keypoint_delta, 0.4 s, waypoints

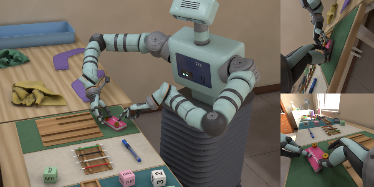R -111 841 1474, 66 71 -25, -36 1 -93, 28, tips 15 17 104, 10 79 105, 5 37 63. L -9 855 1456, -28 93 -24, 96 27 -7, 0, tips 28 -65 79, 25 -92 102, 5 -34 53. Base. Camera 868, 2 44 90, 100 -4 0

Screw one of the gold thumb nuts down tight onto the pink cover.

R499500500496501488505501511t496504501i503481501m500500500 L495512500513501498513503498t500500501i500530504m500500500 B500500500
